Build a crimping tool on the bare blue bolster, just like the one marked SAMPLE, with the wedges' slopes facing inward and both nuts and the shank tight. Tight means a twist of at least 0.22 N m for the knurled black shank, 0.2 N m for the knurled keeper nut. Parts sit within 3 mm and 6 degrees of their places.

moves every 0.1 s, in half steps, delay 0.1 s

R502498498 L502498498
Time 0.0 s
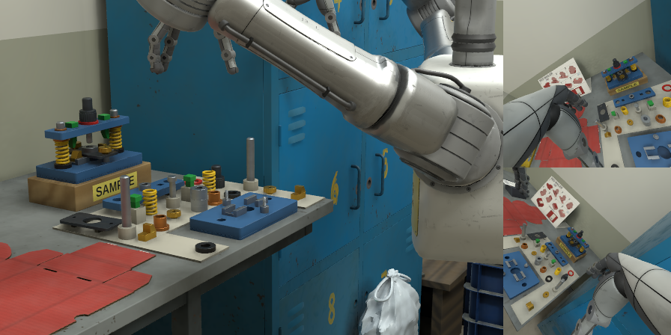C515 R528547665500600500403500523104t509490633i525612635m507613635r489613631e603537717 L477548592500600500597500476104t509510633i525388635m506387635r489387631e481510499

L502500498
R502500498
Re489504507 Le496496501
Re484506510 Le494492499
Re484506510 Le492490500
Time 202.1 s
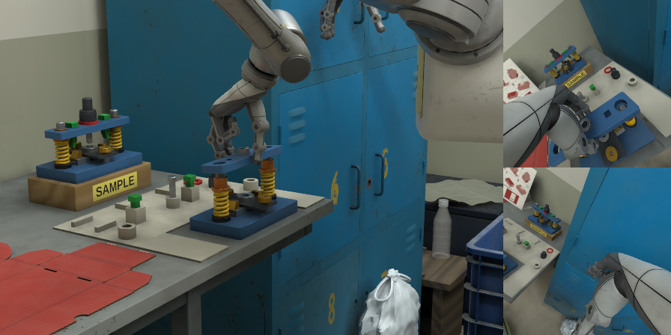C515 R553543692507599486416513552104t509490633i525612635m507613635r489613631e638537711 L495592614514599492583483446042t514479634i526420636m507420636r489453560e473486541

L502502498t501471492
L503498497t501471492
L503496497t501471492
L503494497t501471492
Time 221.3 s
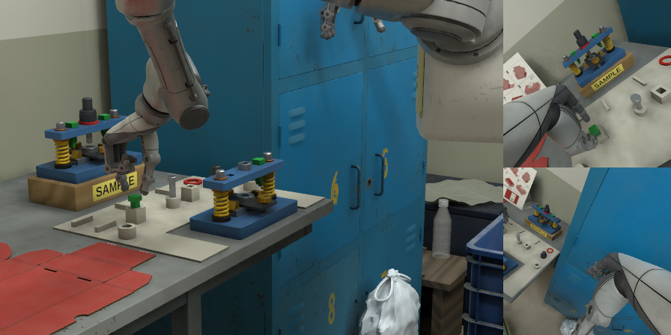C515 R553543692507599486416513552104t509490633i525612635m507613635r489613631e638537711 L447604610500600500584500445016t515472634i516427635m507454580r489457571e467499525

L502520498
L502512498
hold
hold
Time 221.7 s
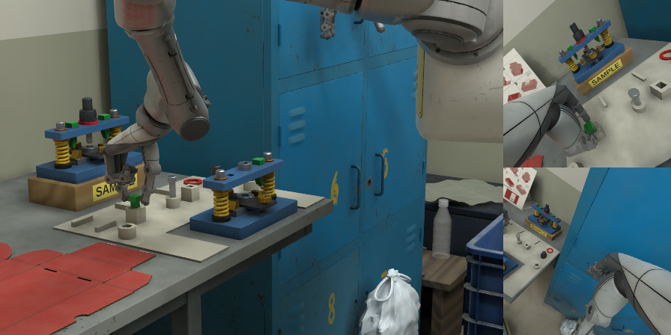C515 R553543692507599486416513552104t509490633i525612635m507613635r489613631e638538711 L447608610500600500584500446016t515472634i516427635m507454580r489457571e466503525

hold
Lt500497500i500504500
hold
Lt500497500i500504500
Lt500497500i500504500
Li500504500
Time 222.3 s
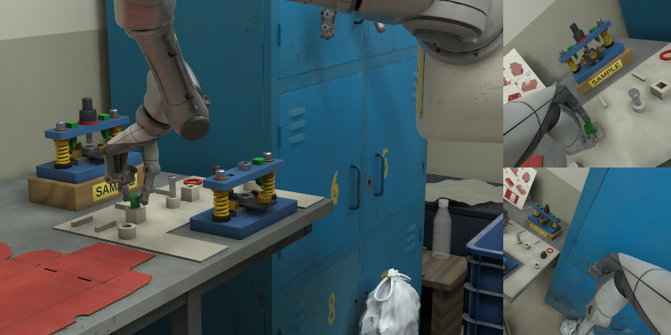C515 R553543692507599486416513552104t509490633i525612635m507613635r489613631e638538711 L447608610500600500584500446010t515469634i516431635m507454580r489457571e466503525

Lt500497500i500504500
Li500504500
Lt500497501i500499500
hold
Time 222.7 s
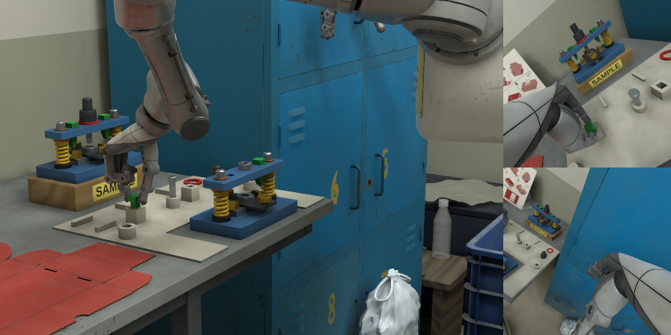C515 R553543692507599486416513552104t509490633i525612635m507613635r489613631e638537711 L447608610500600500584500446006t516466634i517434636m507453580r489457571e466503525

Lt500499499i501505499
Lt500494497i501511497m500500498r500500498
Lt501489496i503516495m500500496r500500497
Lt501487496r500500497
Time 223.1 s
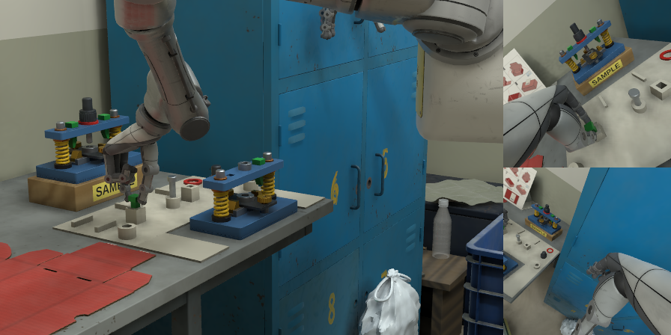C515 R553543692507599486416513552104t509490633i525612635m507613635r489613631e638538711 L447608610500600500584500446005t516465634i517435635m507453579r489457571e466503525

L503496497t501487496m500500497r500500497
L503492497t501487496m500500497r500500497
L502484498t501488497m500500497r500500497e503484505
L502472498t501488497m500500497r500499497e505474505
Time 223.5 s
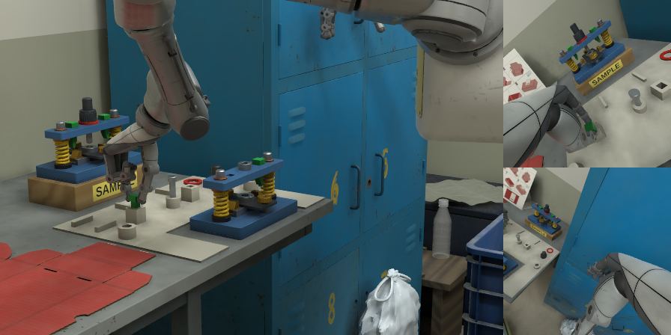C515 R553543692507599486416513552104t509490633i525612635m507613635r489613631e638538711 L447607610500600500584500446004t516465634i518436635m507453574r489457566e466502525

L503464497t501488496m500500497r500499497e506468501
L503462497e506470501
L502468498t501487496i501513496m500500497r500499497e507472503
L500480498
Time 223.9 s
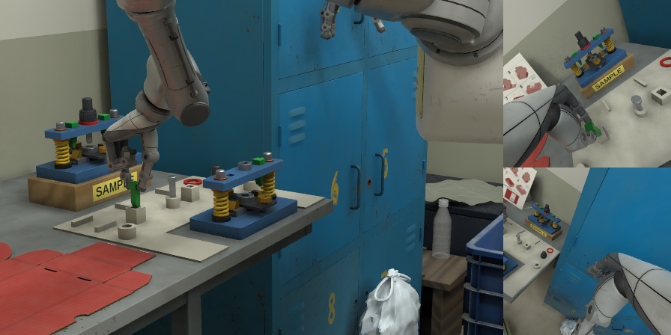C515 R553543692507599486416513552104t509490633i525612635m507613635r489613631e638538711 L447601610500600500584500446004t516465634i518436635m507453571r489456563e467497525

L502492498
Lt502488496m500499498r500498499
hold
hold
hold
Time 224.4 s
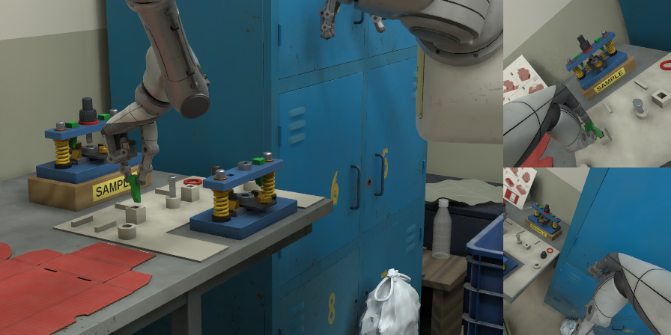C515 R553543692507599486416513552104t509490633i525612635m507613635r489613631e638538711 L447599610500600500584500446005t516465633i517436635m507452568r489453560e468494525

hold
L509476496500516502500
L520456496500536502500
L531454493503560503500
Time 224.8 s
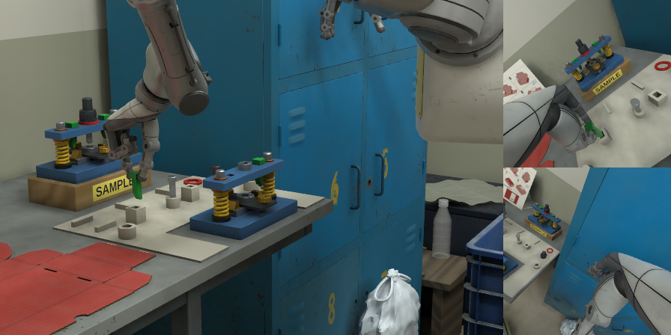C515 R553543692507599486416514552104t509490633i525612635m507613635r489613631e638538711 L448596610499600500579500439005t516465633i517436635m507452568r489453560e468493523

L543466490503582503500e506474452
L547474490501594504500e506476464
L547478492501596504500e506480480
L549482491501598504500
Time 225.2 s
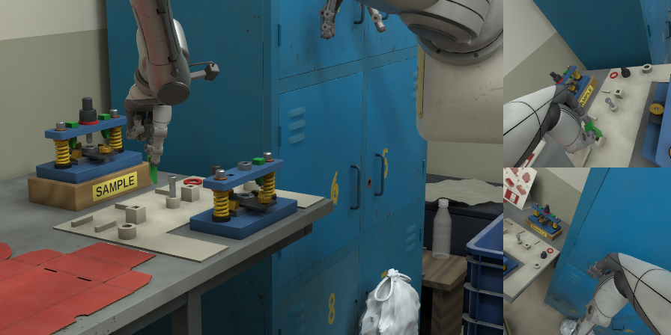C515 R553543692507599486416513552104t509490633i525612635m507613635r489613631e638538711 L458589609495600502522503402005t516465633i517436635m507452568r489453560e469486513

L549484489499596504500
L549482491497596505500
L549482491497596505500
L549482491495596505500
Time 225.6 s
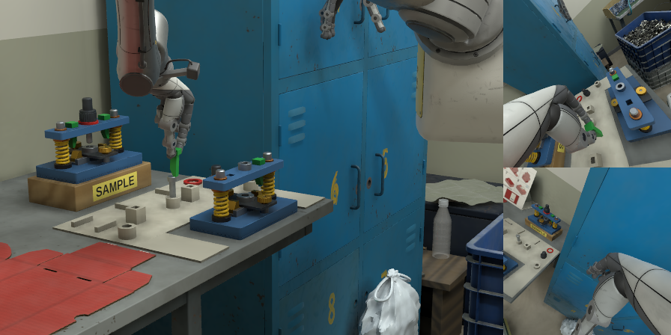C515 R553543692507599486416513552104t509490633i525612635m507613635r489613631e638538711 L468585607493600505452501412005t516465633i517436635m507452568r489453560e471481518

L549482491493598506500
L551482491493598508500
L549482491493596508500
L549482491492594508500e526480582
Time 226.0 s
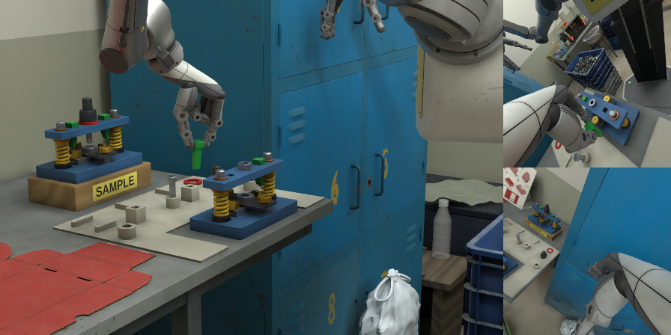C515 R553543692507599486416513552104t509490633i525612635m507613635r489613631e638538711 L479582606490599508406494466005t516465633i517436635m507452568r489453560e474478530

L551482491490596510500
L551488491488596511500
L547494492490590510500
L536512494492570508500
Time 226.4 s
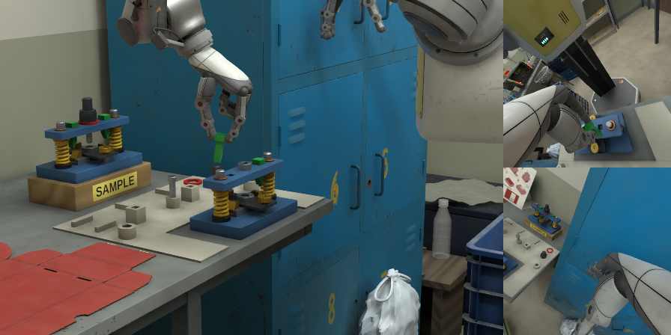C515 R553543692507599486416513552104t509490633i525612635m507613635r489613631e638537711 L489580604488599510407485534005t516465633i517436635m507452568r489453560e481473546

L525526494493546506500
L513522495495524503500
hold
hold
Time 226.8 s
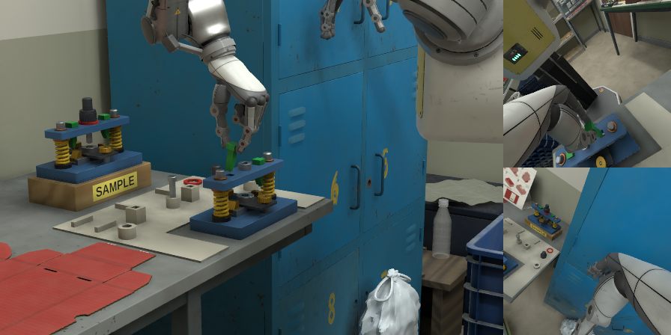C515 R553543692507599486416514552104t509490633i525612635m507613635r489613631e638537711 L492584604487599509417484554005t516465633i517436635m507452568r489453560e483474553

hold
hold
hold
hold
L502502498500500498500
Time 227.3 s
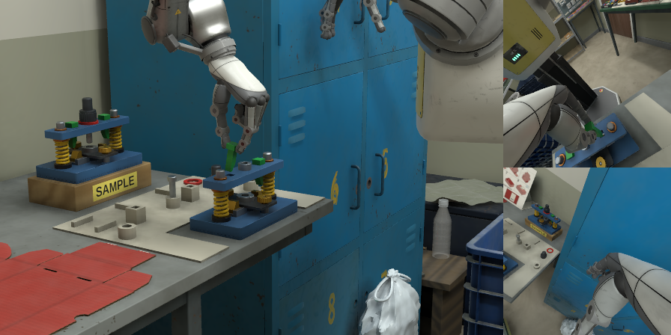C515 R553543692507599486416513552104t509490633i525612635m507613635r489613631e638537711 L492584604487599509417485554005t516465633i517436635m507452568r489453560e484474553

L502504500499498496500
L502506500
L503506497
L505504495
